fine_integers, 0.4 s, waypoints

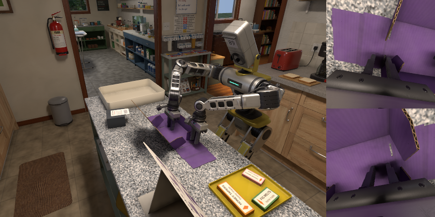R 526 -66 856, 11 0 -99, -3 -100 0, 30. L 494 135 879, 14 0 -99, -3 -100 0, 30. Base. Camera 1037 826 1529, -41 -78 -47, -89 46 -1
52650,-6556,85572,31337,-408,1670,3031,49384,13541,87878,31325,-536,2154,3007,0,0,0

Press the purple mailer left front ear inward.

52553,-6457,84688,31356,-402,1593,3035,48010,9829,87272,31347,-528,1646,3035,8,-2,0
